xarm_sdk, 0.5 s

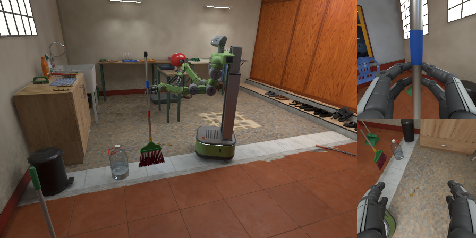R 547 -221 799, 49 45 -75, 67 -74 0, 126, tips 18 -74 147, 18 74 147, -18 74 147, -18 -74 147. L 670 505 882, 33 94 9, 94 -32 -11, 14, tips 18 15 146, 18 -16 146, -18 -15 146, -18 16 146. Base. Camera 179 2194 1347, 12 -91 -39, -99 -13 2
right.set_servo_cartesian([547.2, -220.6, 799.2, -179.9, -41.8, 42.3])
right.set_gripper_position(850)
right.move_thumb(18.4, -73.9, 146.5)
right.move_index(18.4, 73.8, 146.9)
right.move_middle(-18.4, 74.3, 146.7)
right.move_ring(-18.4, -74.2, 146.8)
left.set_servo_cartesian([670.5, 504.8, 882.0, -49.4, -82.0, -59.5])
left.set_gripper_position(97)
left.move_thumb(18.2, 14.9, 145.9)
left.move_index(18.4, -15.5, 145.9)
left.move_middle(-18.4, -14.6, 146.1)
left.move_ring(-18.4, 15.9, 145.6)
base.move(0.0, 0.0, 0.0)

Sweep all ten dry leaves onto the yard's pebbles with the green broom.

right.set_servo_cartesian([546.0, -224.3, 799.0, -179.7, -42.2, 42.1])
right.move_thumb(18.8, -74.5, 146.5)
right.move_index(18.4, 74.4, 147.4)
right.move_middle(-18.4, 74.8, 146.8)
right.move_ring(-18.4, -74.3, 146.8)
left.set_servo_cartesian([669.1, 500.7, 886.2, -48.5, -81.6, -60.4])
left.set_gripper_position(1)
left.move_thumb(18.0, -11.9, 131.7)
left.move_index(19.4, 21.6, 122.9)
left.move_middle(-17.4, 20.8, 125.6)
left.move_ring(-17.4, -18.7, 126.3)
base.move(16.8, 35.9, -0.4)
